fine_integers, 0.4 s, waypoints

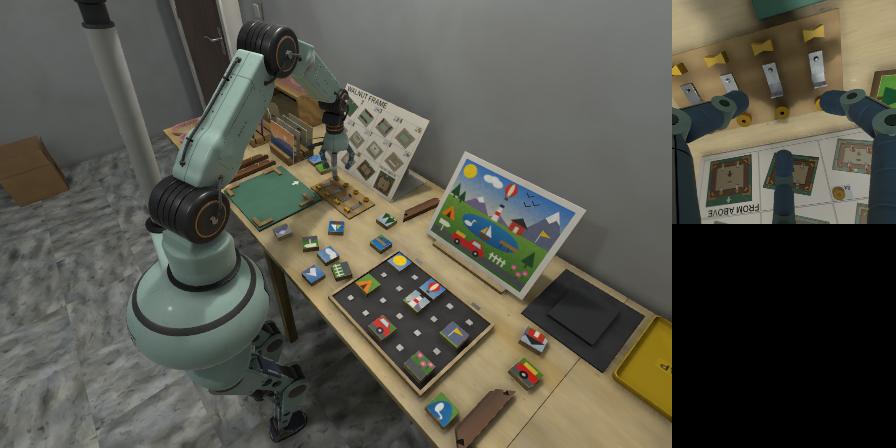R 489 256 99, 0 0 -100, 62 79 0, 66, tips 0 -41 146, 35 21 146, -36 21 146. Base. Camera -41 -633 805, 37 63 -69, 85 -53 -4
48878,25630,9889,10287,29683,-28,6600,0,-4074,14613,3539,2096,14639,-3563,2054,14627,0,0,0

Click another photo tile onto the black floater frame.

50731,37104,9620,2629,31272,188,6603,0,-4095,14615,3564,2057,14630,-3559,2042,14633,-35,29,-1
